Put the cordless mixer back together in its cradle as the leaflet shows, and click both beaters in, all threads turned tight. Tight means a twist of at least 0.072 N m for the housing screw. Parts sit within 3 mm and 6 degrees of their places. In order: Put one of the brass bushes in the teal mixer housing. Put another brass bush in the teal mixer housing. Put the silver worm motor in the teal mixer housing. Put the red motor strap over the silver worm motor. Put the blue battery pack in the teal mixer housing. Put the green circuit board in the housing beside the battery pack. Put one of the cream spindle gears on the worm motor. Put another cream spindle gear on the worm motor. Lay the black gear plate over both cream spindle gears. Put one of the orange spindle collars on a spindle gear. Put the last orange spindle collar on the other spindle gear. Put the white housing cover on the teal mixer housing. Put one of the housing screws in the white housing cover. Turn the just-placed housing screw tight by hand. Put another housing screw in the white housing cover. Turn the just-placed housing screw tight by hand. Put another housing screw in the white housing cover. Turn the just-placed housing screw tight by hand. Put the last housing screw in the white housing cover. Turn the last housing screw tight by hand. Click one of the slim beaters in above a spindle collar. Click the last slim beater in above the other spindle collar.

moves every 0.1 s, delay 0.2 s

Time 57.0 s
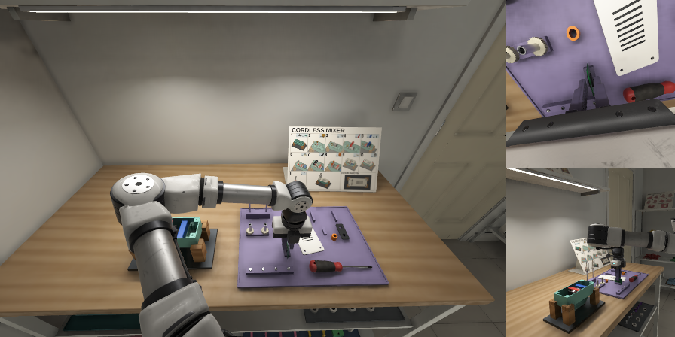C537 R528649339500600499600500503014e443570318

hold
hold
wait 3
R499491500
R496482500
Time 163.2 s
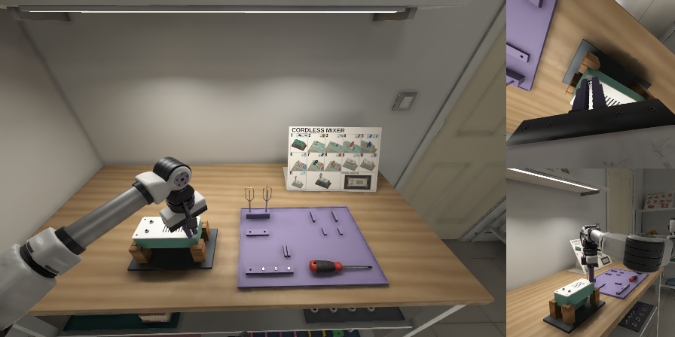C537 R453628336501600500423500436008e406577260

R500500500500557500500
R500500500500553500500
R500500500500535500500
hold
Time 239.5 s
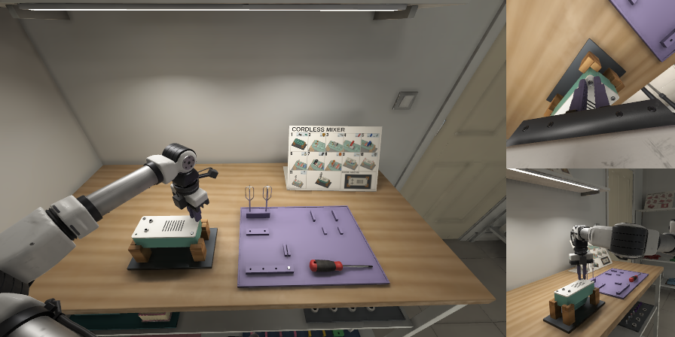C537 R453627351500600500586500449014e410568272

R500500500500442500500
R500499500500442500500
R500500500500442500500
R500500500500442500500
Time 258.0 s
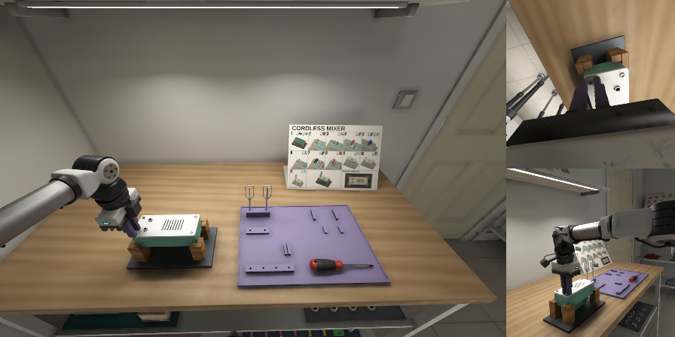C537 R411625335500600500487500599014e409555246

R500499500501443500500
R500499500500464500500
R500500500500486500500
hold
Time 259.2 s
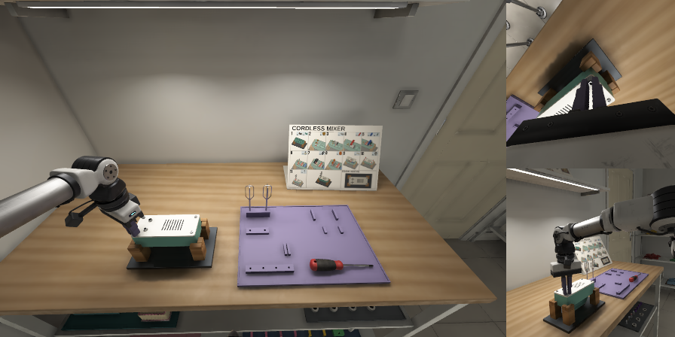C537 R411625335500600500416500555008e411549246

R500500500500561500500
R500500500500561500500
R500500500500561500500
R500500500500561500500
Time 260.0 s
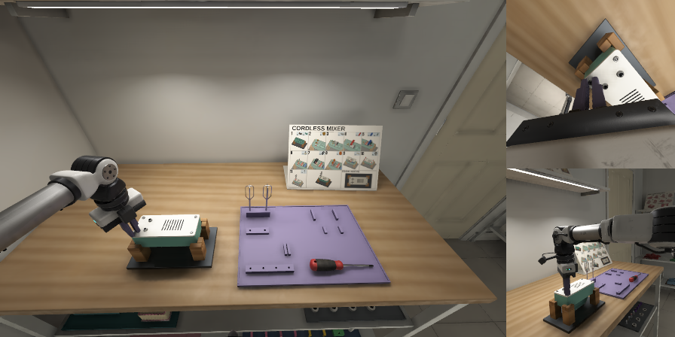C537 R411625335500600500570500572007e407560245

R500500499500561500500
R500500500500561500500
R500500500500561500500
R500500500500560500500
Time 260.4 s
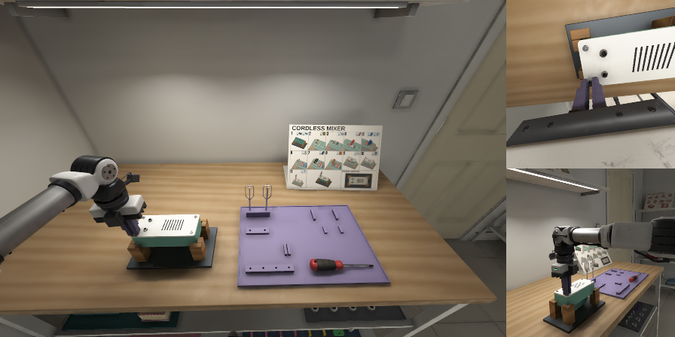C537 R411625335501600500600499502007e407564245

R500500500500560501500
R499500500500561501500
R499500500500561500500
R500500500500561500500
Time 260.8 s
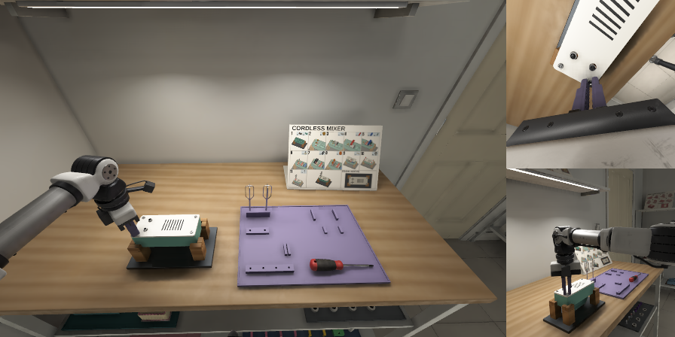C537 R411625335500600500556500417007e406568245

R500500500500561500500
R500500500500561500500
R499500500500561500500
R499500501500561500500
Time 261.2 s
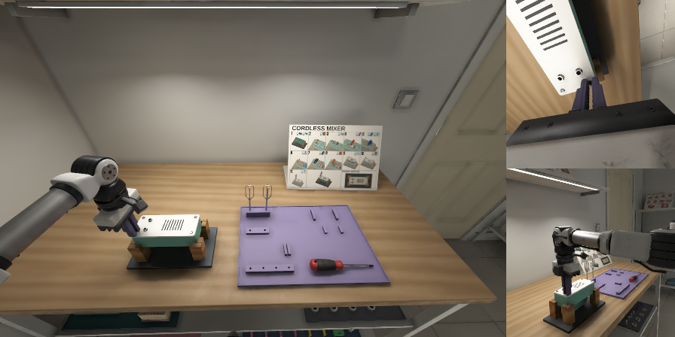C537 R411625335501600500471500404008e406571245

R500500501500561500500
R500500501501561500500
R500500500501557500500
R500500500500536500500
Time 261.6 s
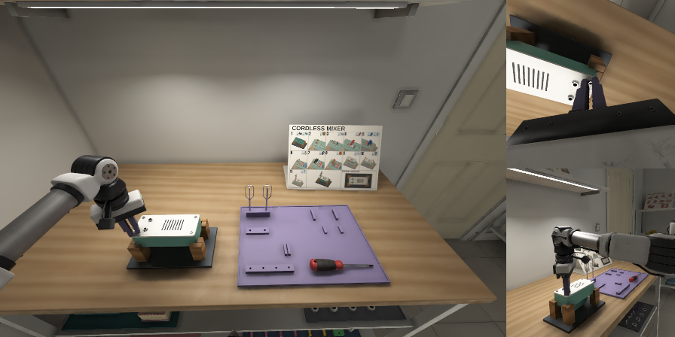C537 R411625335501600499412500453008e405573246

R500500500500514500500
hold
hold
R500500500500500500510
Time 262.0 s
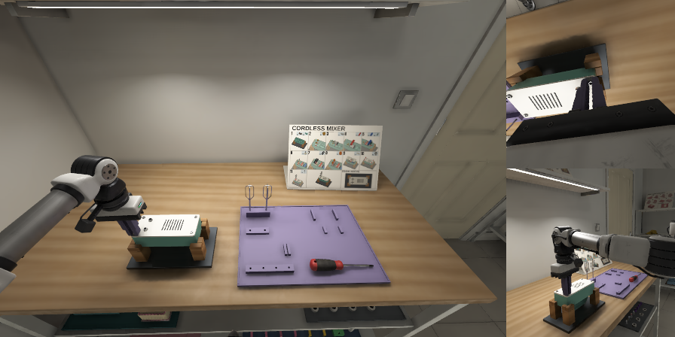C537 R411625335501600500400501495008e405574246

R500500500500500500506
hold
hold
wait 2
R500500500500496500500
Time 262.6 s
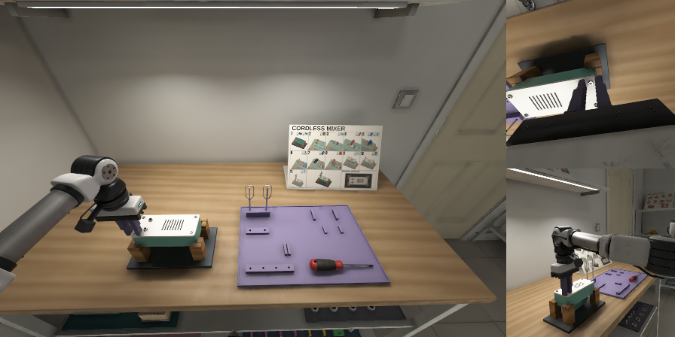C537 R411625335501600500400501495013e405574246

R500500500500475500500
R500500500500452500500e500500500
R500500500500441500500
R500500500500439500500
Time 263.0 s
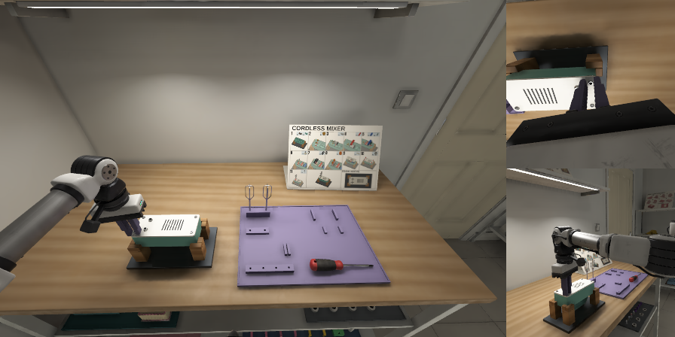C537 R411625335501600500408501460014e405574246

R500500500500439500500
R500500500500438500500
R500500500500438500500
R500500500500439500500
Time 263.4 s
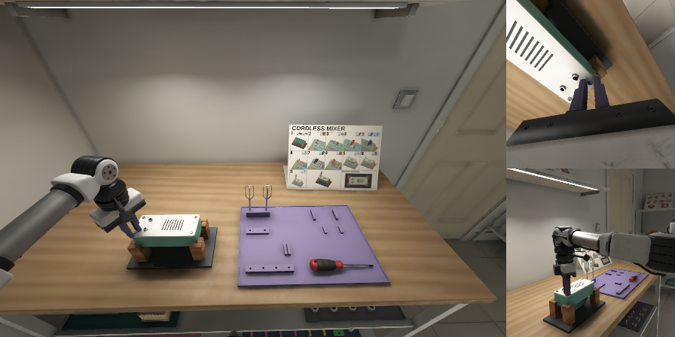C537 R411625335500600500462500407014e405572246

R500500500500439500500
R500500500500439500500
R500500500500438499500
R500500500500438500500
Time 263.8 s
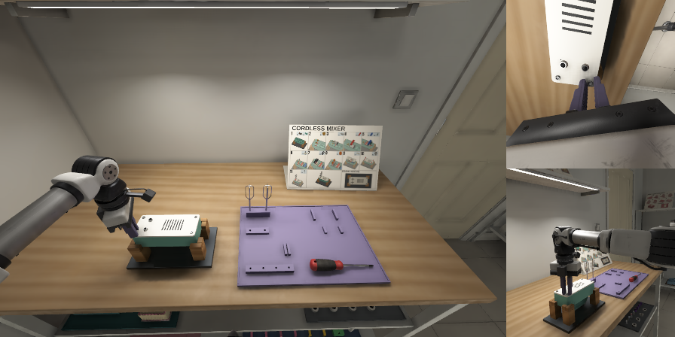C537 R411625335500600500549500413014e406569245

R500500500500439500500
R500500500501439500500
R500500500501439500500e501494499
R500500500500439500500
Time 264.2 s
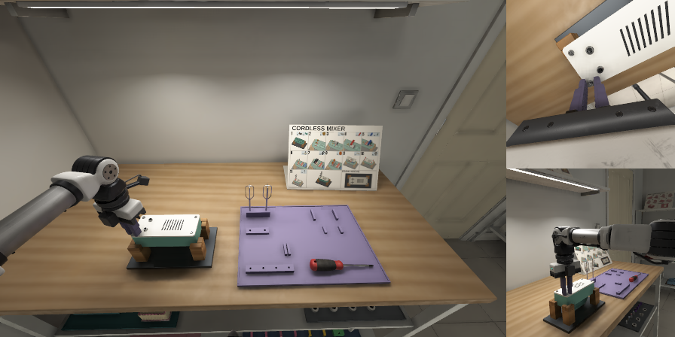C537 R411625335501600500599499484014e406565246

R500500500500439500500
R500500500500438500500
R500500500500438500500
R500500500500439500500
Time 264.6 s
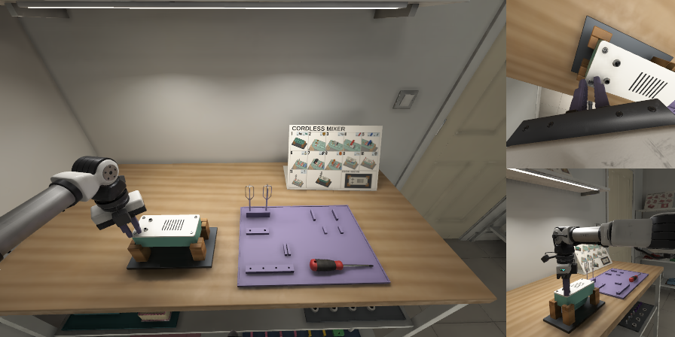C537 R411625335500600500566500575014e407561245

R500499500500439500500
R500500500500439499500
R500500500501439500500e503491501
R500500500500438500500
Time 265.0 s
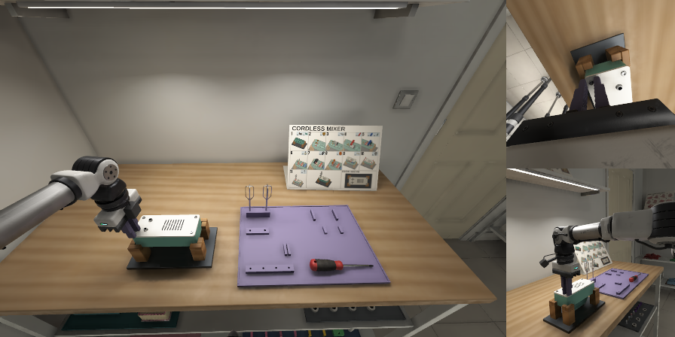C537 R411625335500600500493500600014e408557246

R500500500500438500500
R500500500500443500500
R500500500500464500500
R500499500500486500500
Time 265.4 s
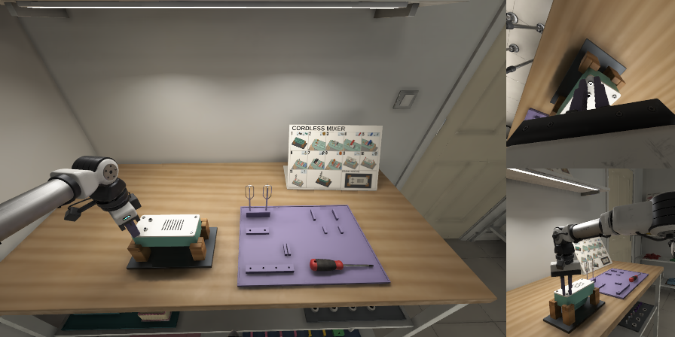C537 R411625335500600500413500549014e411550246

R500500500
hold
R500500500500500500487
hold
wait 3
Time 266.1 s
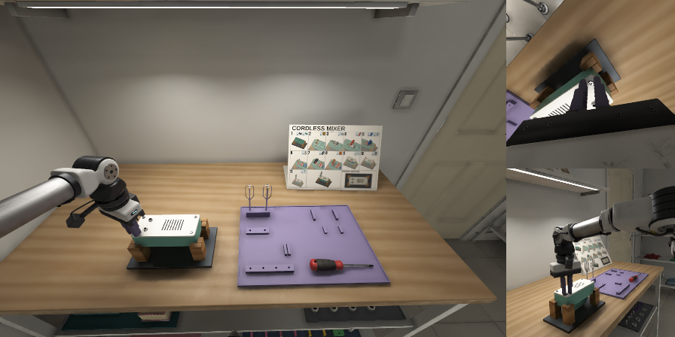C537 R411625335500600500407500538014e411549247

hold
hold
hold
R500500500500505500500
R500500500500525500500
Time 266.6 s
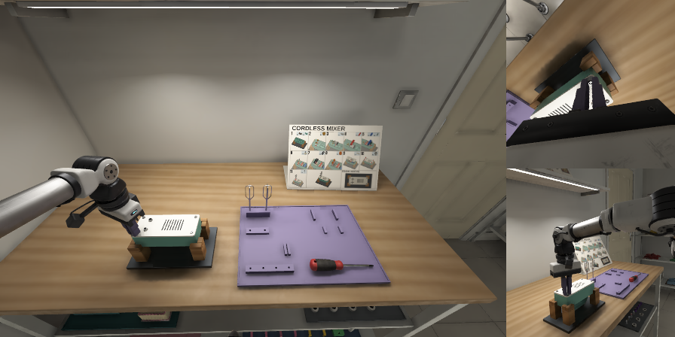C537 R411625335500600500407500538007e411549247

R500500500500547500500
R500501500500559500500
R500501500500561500500
R500501500500561500500
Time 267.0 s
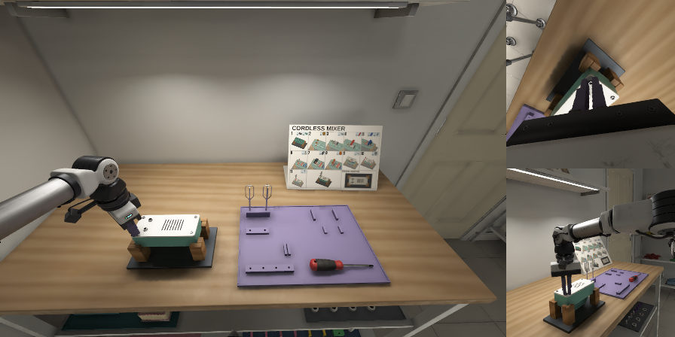C537 R411625335500600500434500575007e410552246

R500501500500561500500
R500501500500561500500
R500501500500562500500
R500501500500562500500e496516500
